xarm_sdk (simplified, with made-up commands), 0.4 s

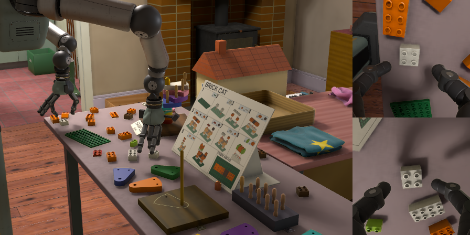R 457 -243 49, -3 -3 -100, -65 -75 4, 54, tips 0 -37 145, 23 103 129, 0 35 146, -23 103 129. L 249 269 57, -3 -1 -100, 100 4 -3, 54, tips 0 37 145, 23 -103 129, 0 -35 147, -23 -103 129. Base. Camera -237 -1872 757, 41 85 -32, 90 -44 -1
right.set_servo_cartesian([457.5, -242.9, 49.5, 177.8, 0.3, -40.9])
right.set_gripper_position(365)
right.move_thumb(0.0, -37.1, 144.8)
right.move_index(23.0, 102.7, 128.7)
right.move_middle(0.0, 34.7, 146.5)
right.move_ring(-23.0, 102.7, 128.7)
left.set_servo_cartesian([249.0, 269.0, 57.2, -178.2, 0.6, 92.5])
left.set_gripper_position(365)
left.move_thumb(0.0, 37.2, 145.0)
left.move_index(23.0, -102.9, 128.8)
left.move_middle(0.0, -34.6, 146.7)
left.move_ring(-23.0, -102.9, 128.8)
base.move(0.0, 0.0, 0.0)

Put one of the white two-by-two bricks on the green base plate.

right.set_servo_cartesian([457.4, -243.0, 49.5, 177.8, 0.3, -40.9])
right.set_gripper_position(366)
right.move_thumb(0.0, -36.7, 144.8)
right.move_index(23.0, 103.4, 129.3)
right.move_middle(0.0, 34.7, 146.2)
right.move_ring(-23.0, 103.4, 129.3)
left.set_servo_cartesian([244.4, 268.3, 31.6, -178.2, 0.6, 93.0])
left.set_gripper_position(216)
left.move_thumb(0.0, 24.9, 145.0)
left.move_index(23.0, -102.7, 128.6)
left.move_middle(0.0, -22.1, 146.8)
left.move_ring(-23.0, -102.7, 128.6)
base.move(-0.1, -0.1, 0.0)
